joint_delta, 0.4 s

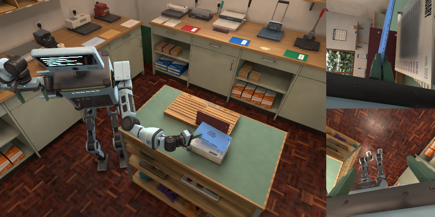R joints 164 41 -85 98 -49 115 -111, 382 -202 434, 0 0 -100, 0 -100 0, 110. L joints 89 -2 59 64 -124 -61 -18, 514 681 143, -31 94 -14, -1 -15 -99, 1. Torso joints 371. Base. Camera 1313 334 1166, -72 11 -69, 15 99 0

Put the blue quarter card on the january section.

R499500500501500500500500 L462519476440476473550499
